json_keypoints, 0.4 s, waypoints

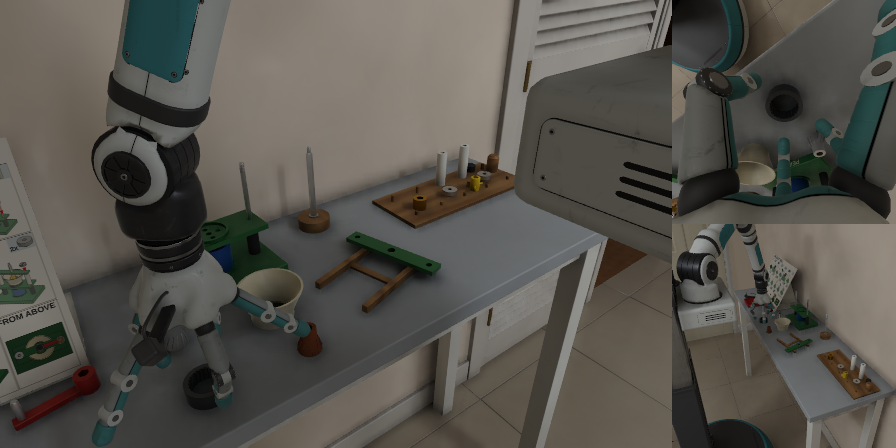R 405 387 893, 0 0 -100, 100 6 0, 89, tips 0 -53 147, 112 -37 129, 31 42 146, -31 43 146, -113 -36 129. Base. Camera -6 458 1288, 74 -46 -49, -55 -83 -4
{"arm": {"points": [405.4, 387.0, 1012.6, 350.9, 383.2, 892.6, 459.7, 390.1, 892.5], "thumb": [0.0, -52.8, 146.7], "index": [112.4, -36.7, 129.0], "middle": [30.6, 42.1, 146.4], "ring": [-31.1, 42.6, 146.5], "little": [-113.0, -36.5, 129.1]}, "base": [0.0, 0.0, 0.000]}

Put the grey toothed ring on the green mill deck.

{"arm": {"points": [406.3, 387.9, 1012.8, 351.7, 384.2, 892.9, 460.6, 391.2, 892.8], "thumb": [0.0, -52.6, 146.7], "index": [112.5, -36.6, 128.9], "middle": [30.9, 42.5, 146.5], "ring": [-32.0, 43.4, 146.2], "little": [-112.6, -36.5, 129.2]}, "base": [0.0, 0.1, 0.000]}
